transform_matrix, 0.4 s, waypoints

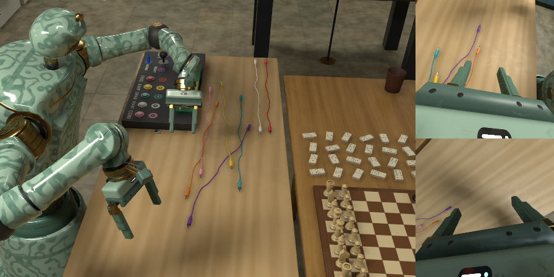R 489 -444 992, 32 -13 -94, -38 -92 -1, 110. L 532 -2 924, 0 -69 -72, -100 0 0, 57. Base. Camera 693 -1248 1840, -5 80 -60, 100 7 1
right matrix: 0.866 -0.384 0.321 0.489 -0.363 -0.923 -0.127 -0.444 0.345 -0.007 -0.938 0.992; gripper: 0.110
left matrix: 0.003 -1.000 0.001 0.532 -0.722 -0.003 -0.691 -0.002 0.691 0.001 -0.722 0.924; gripper: 0.057
base: 0.000 0.000 0.000

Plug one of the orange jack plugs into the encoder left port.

right matrix: 0.866 -0.384 0.322 0.489 -0.363 -0.923 -0.126 -0.444 0.345 -0.008 -0.938 0.993
left matrix: 0.022 -0.999 0.038 0.554 -0.566 -0.043 -0.824 -0.086 0.824 -0.004 -0.566 0.876
